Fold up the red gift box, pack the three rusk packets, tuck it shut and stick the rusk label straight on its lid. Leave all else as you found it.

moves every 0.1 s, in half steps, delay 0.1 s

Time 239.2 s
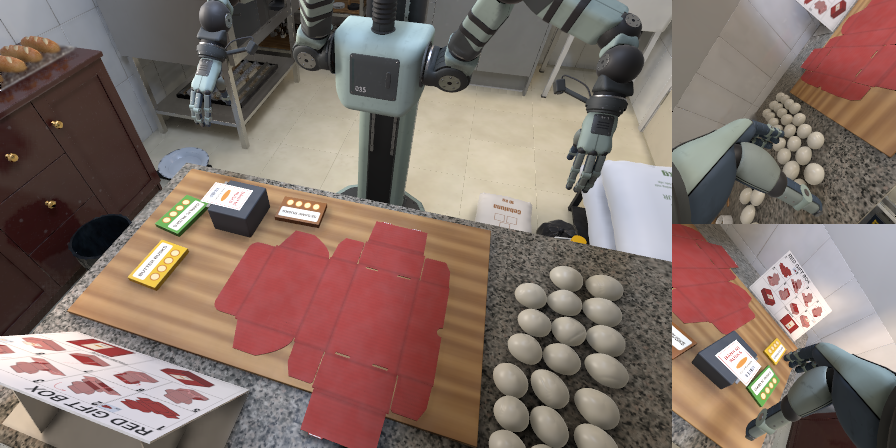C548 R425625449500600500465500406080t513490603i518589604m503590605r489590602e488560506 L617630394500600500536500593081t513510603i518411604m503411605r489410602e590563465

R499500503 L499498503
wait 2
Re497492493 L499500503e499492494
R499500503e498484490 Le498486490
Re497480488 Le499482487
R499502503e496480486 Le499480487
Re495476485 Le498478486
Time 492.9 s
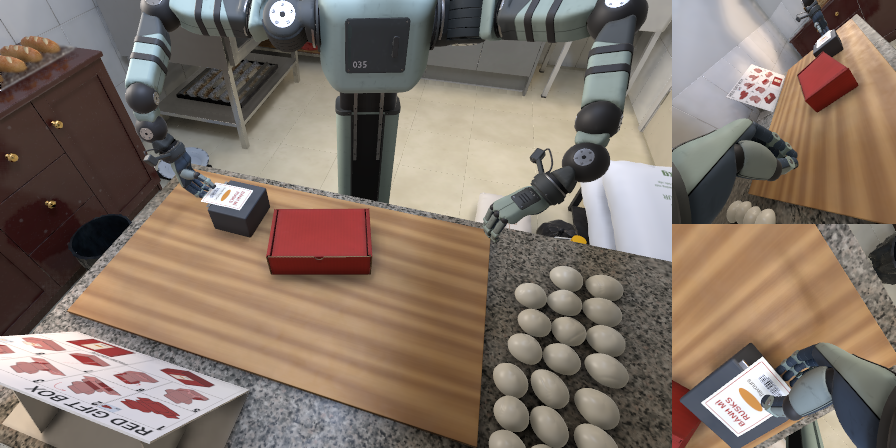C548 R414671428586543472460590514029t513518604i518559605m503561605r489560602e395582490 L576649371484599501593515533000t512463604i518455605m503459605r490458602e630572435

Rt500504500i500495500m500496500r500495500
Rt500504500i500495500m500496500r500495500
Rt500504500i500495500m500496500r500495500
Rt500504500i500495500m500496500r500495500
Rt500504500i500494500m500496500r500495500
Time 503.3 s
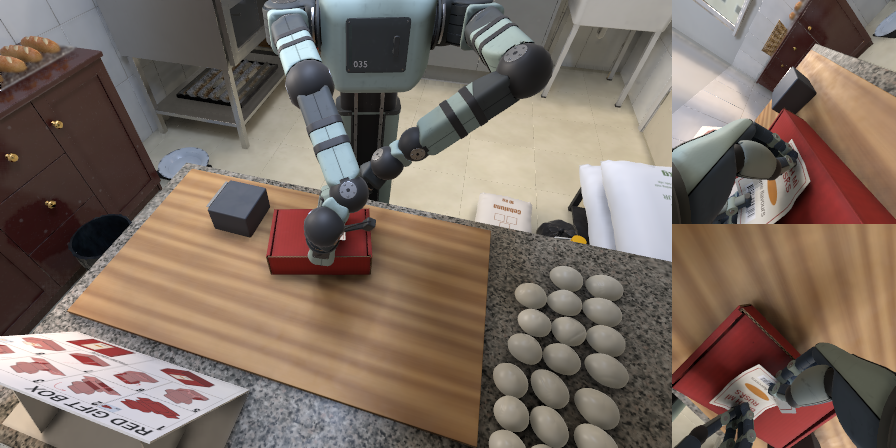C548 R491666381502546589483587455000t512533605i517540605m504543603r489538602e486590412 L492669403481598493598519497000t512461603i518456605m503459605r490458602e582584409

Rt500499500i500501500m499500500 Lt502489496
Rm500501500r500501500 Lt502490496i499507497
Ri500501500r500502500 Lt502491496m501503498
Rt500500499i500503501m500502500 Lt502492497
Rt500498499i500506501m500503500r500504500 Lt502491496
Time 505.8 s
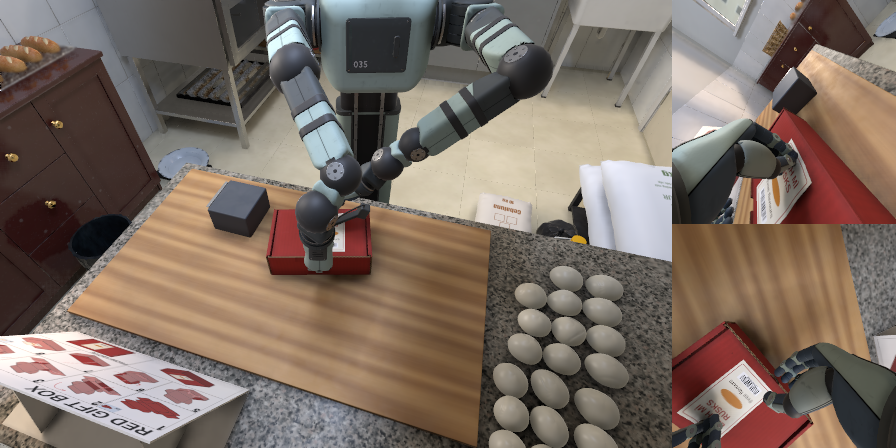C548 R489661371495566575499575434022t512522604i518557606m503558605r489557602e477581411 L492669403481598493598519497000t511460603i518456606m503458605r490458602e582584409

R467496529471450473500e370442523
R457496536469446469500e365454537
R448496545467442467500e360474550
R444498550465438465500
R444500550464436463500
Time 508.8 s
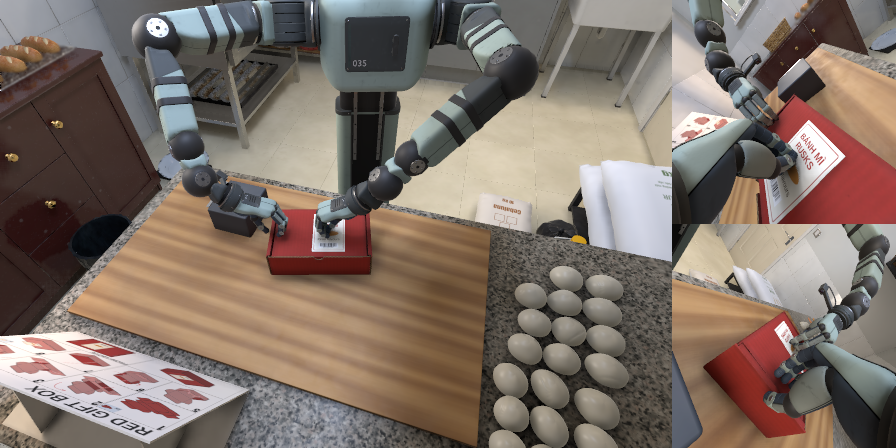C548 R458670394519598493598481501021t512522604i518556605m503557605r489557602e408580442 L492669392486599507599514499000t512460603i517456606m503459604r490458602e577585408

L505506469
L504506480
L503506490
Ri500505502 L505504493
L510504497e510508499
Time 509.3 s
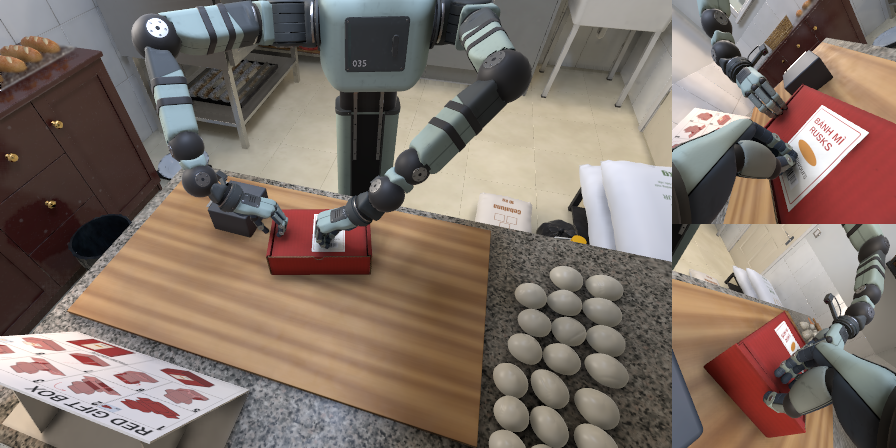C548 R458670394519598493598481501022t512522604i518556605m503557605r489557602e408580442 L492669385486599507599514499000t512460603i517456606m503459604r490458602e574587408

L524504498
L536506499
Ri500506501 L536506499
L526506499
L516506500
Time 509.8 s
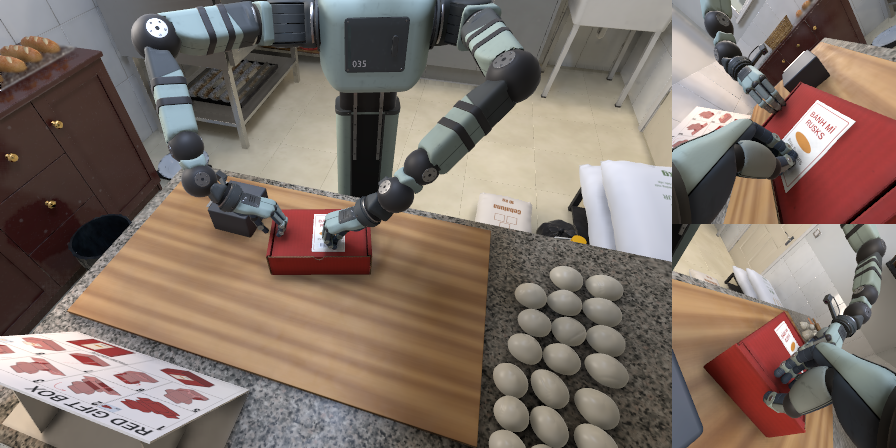C548 R458670394520598493598480501021t512522604i518556606m503557605r489557602e408580443 L497669384486599507599514499000t512460603i517456606m503458605r490458602e579587408

hold
L507506505
L507506509t502497499i500505498m500502499
L506506520t501500500i500503499m500501500
L505506530t501497499i500504498
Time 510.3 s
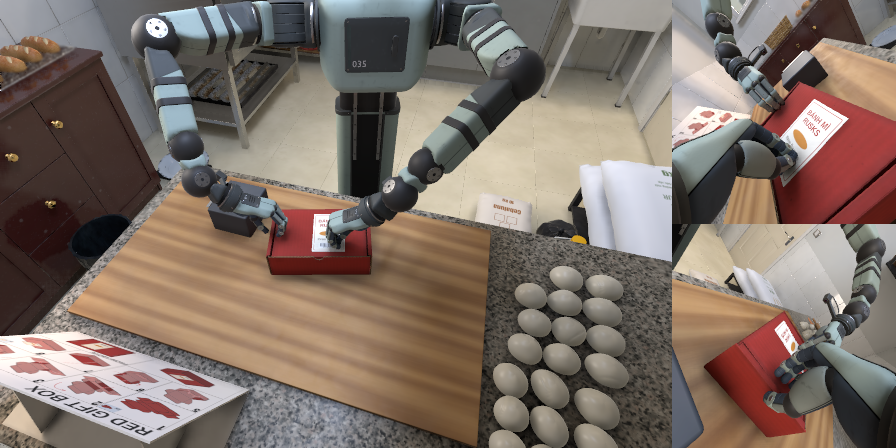C548 R458670394520598493598480501022t512522604i518556605m503557605r489557602e408580443 L498669385486599506599514499000t512460603i518455606m503459604r490458602e581586408

L504506540t502491497i499508497m501503499
Ri501507502 L504506546t503488495i499509496m501504498
L505506548
L505508548m500504499
L506508546
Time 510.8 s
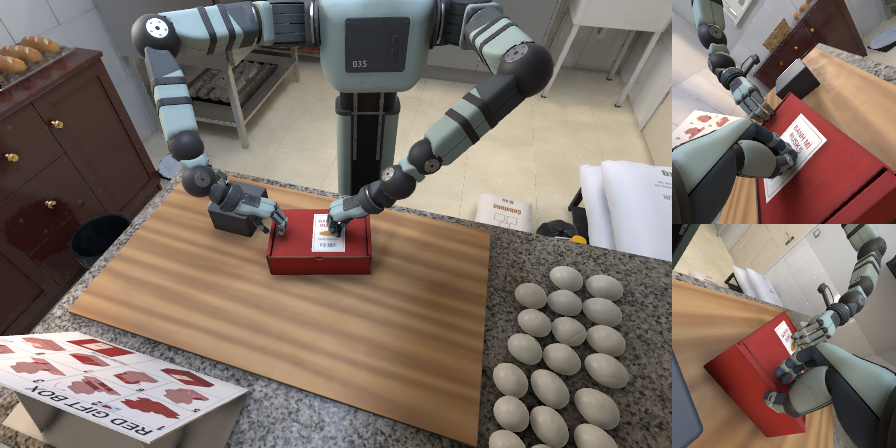C548 R458670393520598493598480501022t512522604i518556605m503557605r489557602e408580443 L498669394486599506599514499000t512459603i518455606m504459604r490458602e583584409

L506508544t502490496
Ri500507501 L506508538
L505510530
L506510518
Ri499507502 L505510512
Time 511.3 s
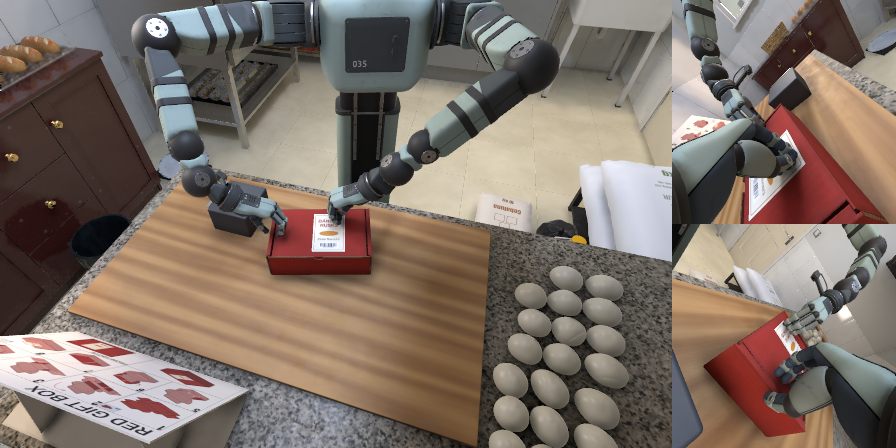C548 R458670393519598493598481501022t512522604i518556605m503557605r489557602e408580443 L498669403486599506599515500000t512459603i518455605m503460604r490458602e585582409

hold
L503510508
L495510507
L482510506e488514497
Ri500508501 L470510505
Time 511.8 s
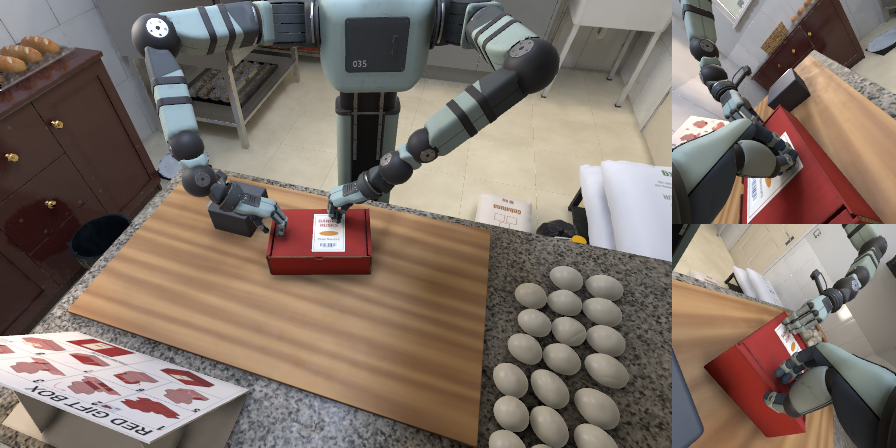C548 R458670394519598493598481501021t512522604i517556605m503557605r489557602e408580443 L498669404486599506599514499000t512459603i518455605m503460604r490458602e584582409

L462510504
L460510504
Ri501509502 L462510504
L472510503
L484510502t502490496
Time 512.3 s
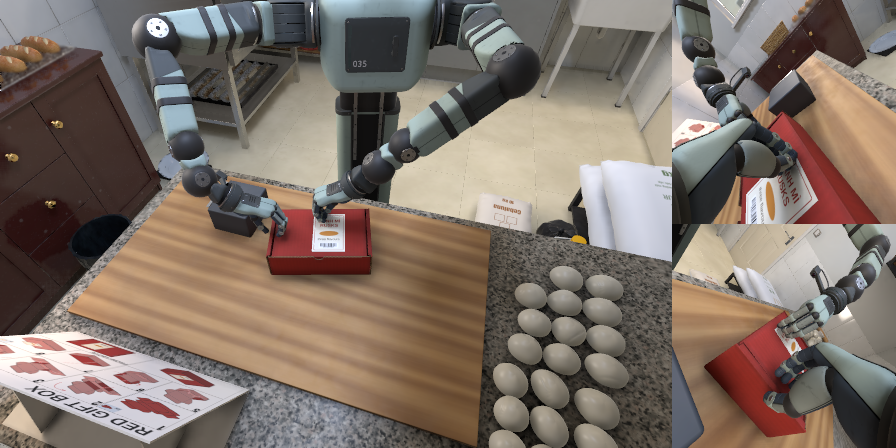C548 R458670394519598493598481501022t512522604i517556605m503557605r489557602e408580443 L488669405486599507599514499000t512460603i518455605m503461604r490458602e577584408

L494510503
hold
L500510502
Lm500501499
hold
Ri500509502
Lm501502499
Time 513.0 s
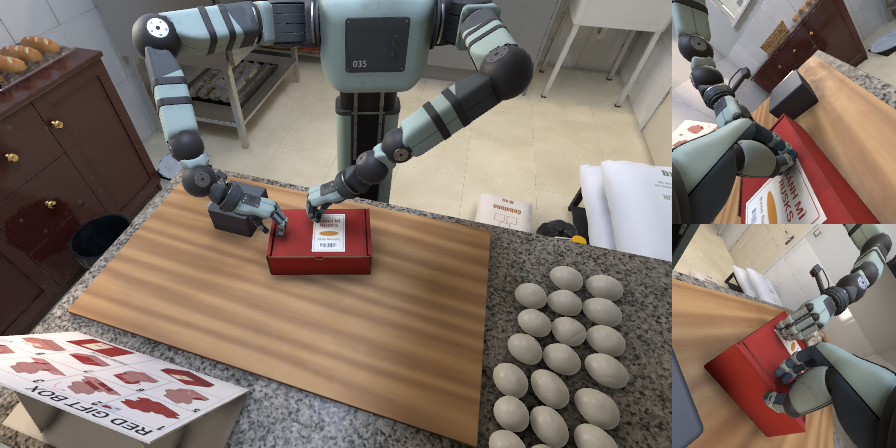C548 R458670394519598493598481501022t512522604i518556605m503557605r489557602e408580443 L486669405486599507599514499000t512459603i518455605m503460604r490458602e574585408

L502510498t502490495
L501510494
L503510486m500503499
L504510476
L505510465
L504510459t502490496
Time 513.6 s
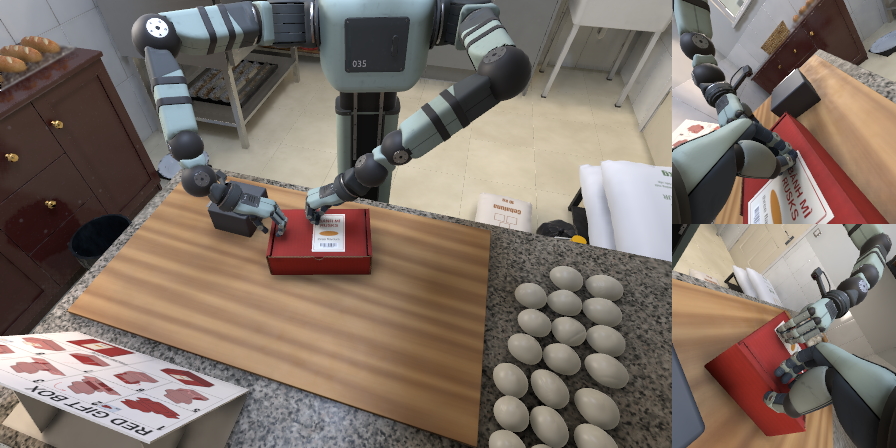C548 R458670394519598492598481501022t512522604i518557606m503557605r489557602e408580443 L485669402486599507599514499000t512459603i518455605m503460604r490458602e574585408

L506508455
L506508453
Ri500508501 L504508455
L504506459
L505506465
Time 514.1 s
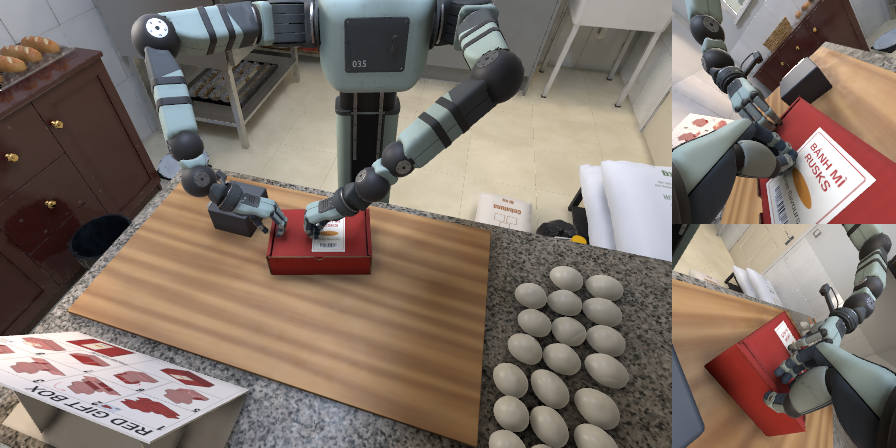C548 R458670394519598493598481501022t512522604i518557606m503557605r489557602e408580443 L485669391486599507599514499000t512459603i518455605m503460604r490458602e571587408

L503506472
L504506482
hold
L504504496
hold
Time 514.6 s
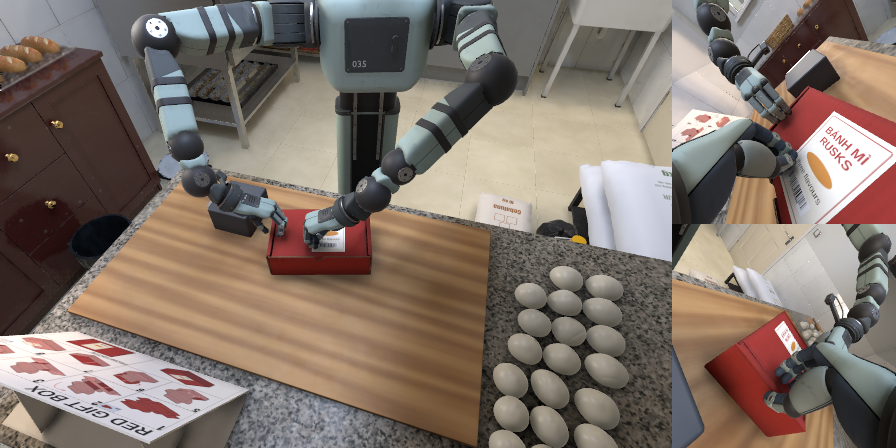C548 R458670394519598493598481501022t512522604i518557605m503557605r489557602e408580443 L485669385486599507599514499000t512459603i518455605m503460604r490458602e569588408

hold
hold
R502494502t500496500i500512501m500504500r500504500 L504486500t502493497i499507498m500500499r500498500
R500472502i500513501 L504466500t501504500i500498499m500492501r499492501
R500452500500504502500i500505500m500503500e488478523 L504454502t501518502i500488500m499484502r500487500
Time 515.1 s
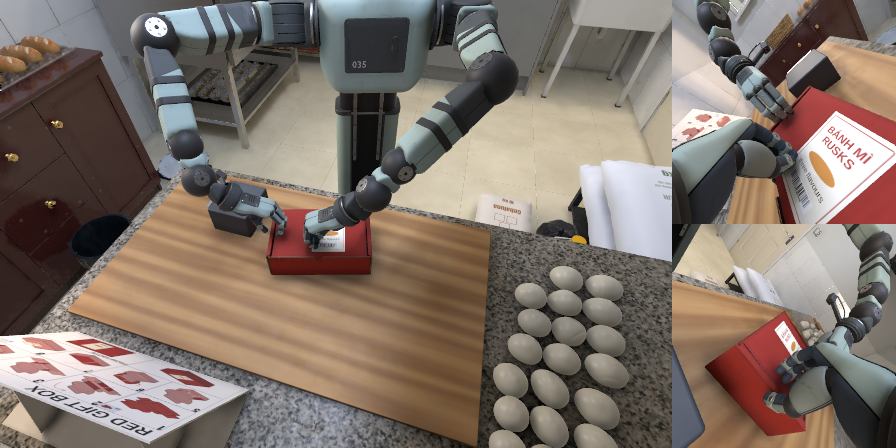C548 R458669393519598493598481500028t512521604i518565606m503559605r489559602e408579443 L485668384486599507599514499000t512459603i518455606m503459604r490457602e569587408

R492444505502508502500i500496499e485482528 L509456507498498502500t501523502i500486500m499482502r500485500e518478502
R466440499504514500500i500493499 L525462510496494502500i500487500m500486500r501491499e538480500
R435440490508520497500i500494499 L543466508496490504500r500492500
R418446486508520495500i500497500 L567468508496488504500r500496500
R418456486508516495500 L591470509496488504500
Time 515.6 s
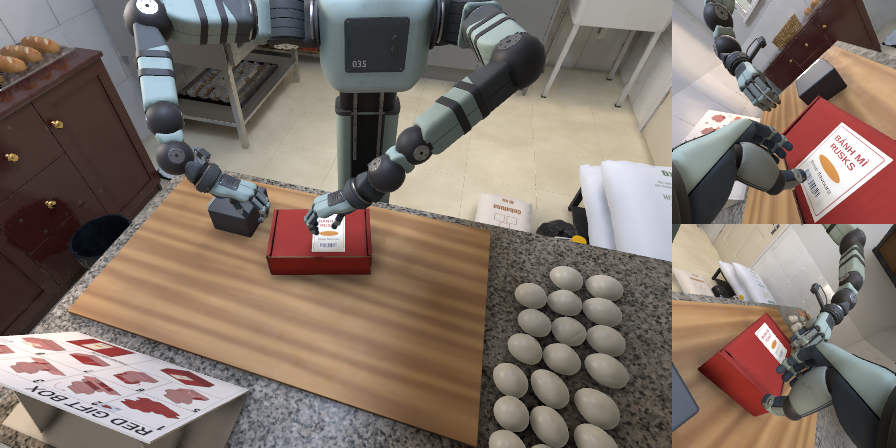C548 R448654392519598495597480488030t512518604i518562605m503561605r489561602e404574452 L492657385484599504599516504029t513481605i518440605m503440605r490441602e578580409

R449472493504510498500 L614472513496490504500
L632476515496490504500
L648478516494490505500e628484558
L648482518496492502500e625492570
L596490515498494502500
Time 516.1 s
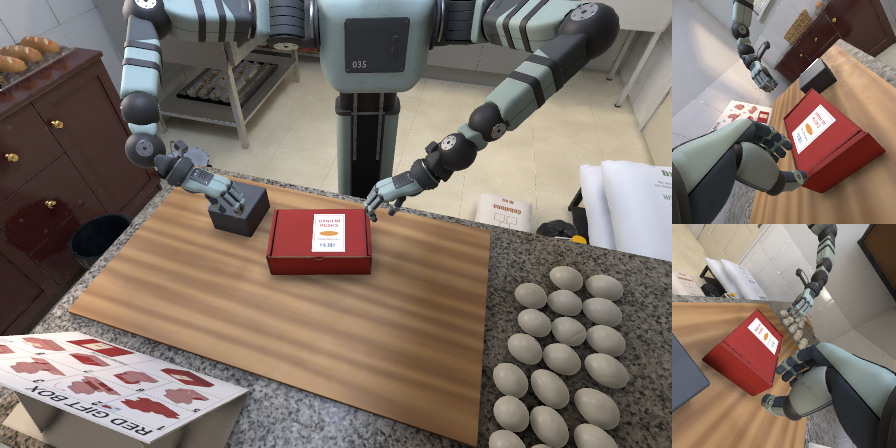C548 R439650390521598496596479481030t512518604i518561605m503561605r489561602e402573456 L530650388480598497597521514030t513482605i518440605m503439605r490439602e616571423

L533496507
hold
hold
hold
hold
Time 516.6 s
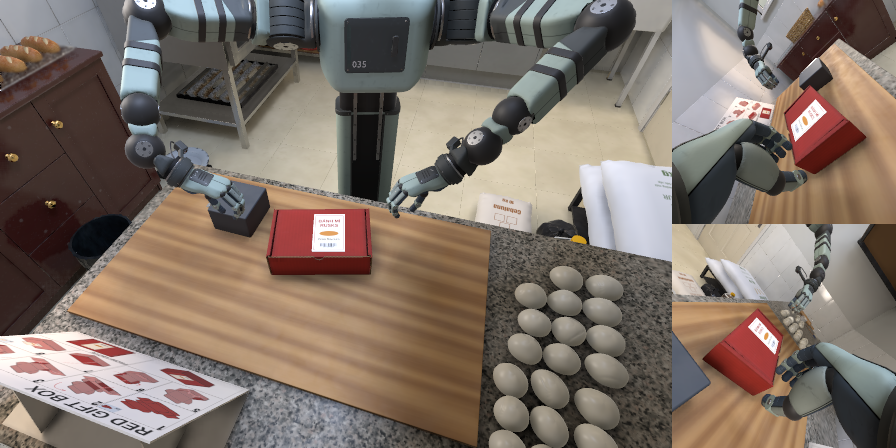C548 R438650390521598496596479481030t512518604i518561605m503561605r489561602e402573456 L533649389479598496597521515030t513482605i518440605m503439605r490439602e619571425

R504496504 L504500504
R506496503 L506500503
R506498501
hold
hold
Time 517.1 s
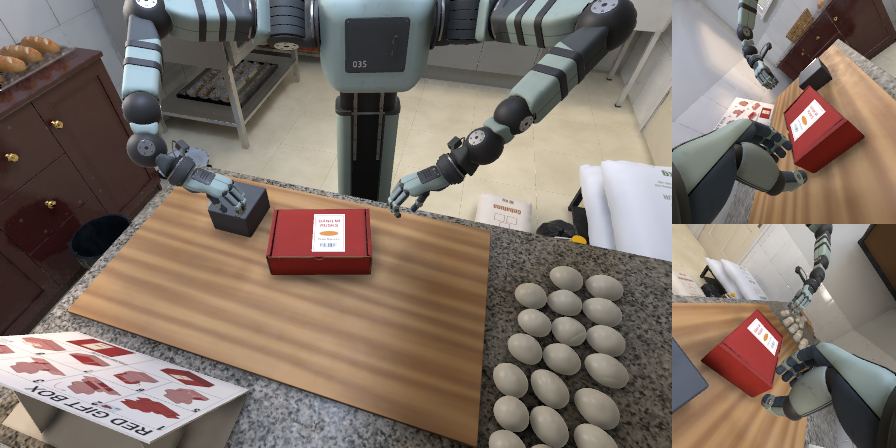C548 R440650390520598496596479481030t512518604i518561605m503561605r489561602e402573456 L534649389479598496597521515030t513482605i518440605m503439605r490439602e620571426

hold
hold
hold
hold
hold
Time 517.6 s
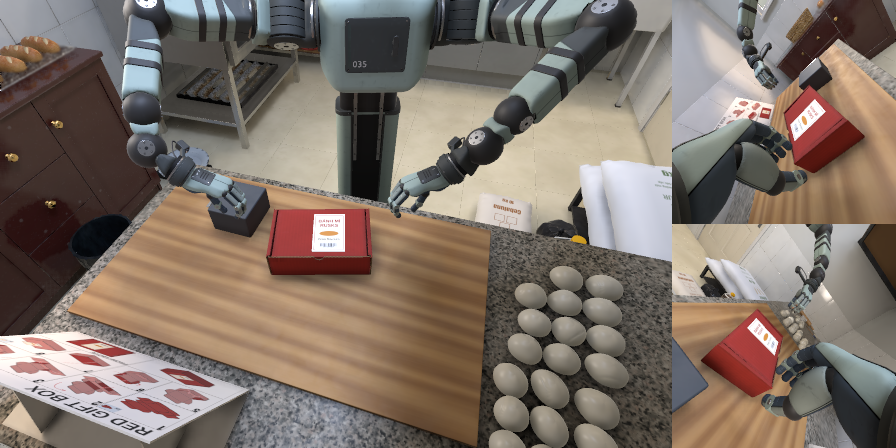C548 R439650390520598496596479481030t512518604i518561605m503561605r489561602e402573456 L534649389479598496597521515030t513482605i518440605m503439605r490439602e620571426

hold
hold
hold
hold
hold
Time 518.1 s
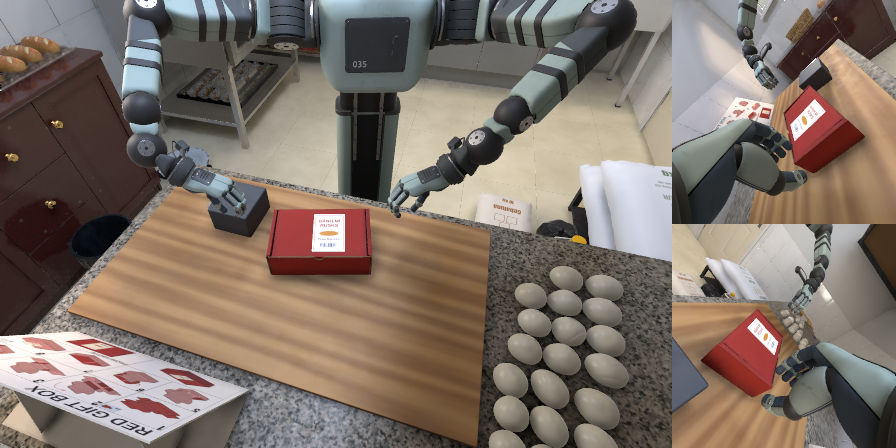C548 R439650390520598496596479481030t512518604i518561605m503561605r489561602e402573456 L534649389479598496597521515030t513482605i518440605m503439605r490439602e620571426

done
